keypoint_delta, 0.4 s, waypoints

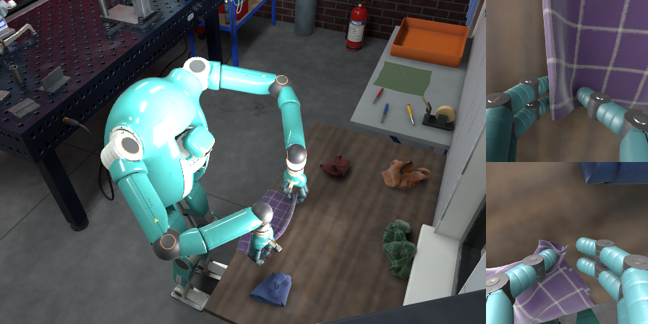R 14 1271 823, 1 100 0, -70 0 -72, 20, tips 0 -19 145, 12 17 147, -12 18 147. L 146 1272 1090, 0 100 0, -90 0 43, 19, tips 0 19 146, 12 -17 147, -12 -17 146. Base. Camera 2078, -3 70 71, 100 4 0

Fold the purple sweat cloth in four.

R491441500501500512499500487t500495500i500505500m500505500 L497450526503503475519492459t500506500i500494500m500494500
